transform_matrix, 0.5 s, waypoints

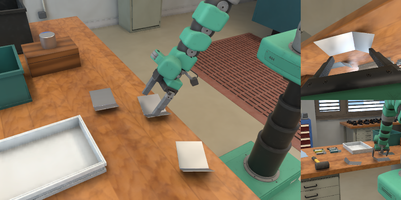R 687 -128 42, 53 -11 -84, 23 97 1, 107. Camera 1044 432 555, -42 -67 -61, -86 51 4
matrix: -0.819 0.231 0.525 0.687 0.203 0.973 -0.112 -0.128 -0.537 0.015 -0.844 0.042; gripper: 0.107

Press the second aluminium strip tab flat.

matrix: -0.820 0.232 0.523 0.689 0.202 0.973 -0.115 -0.129 -0.536 0.011 -0.844 0.043; gripper: 0.101
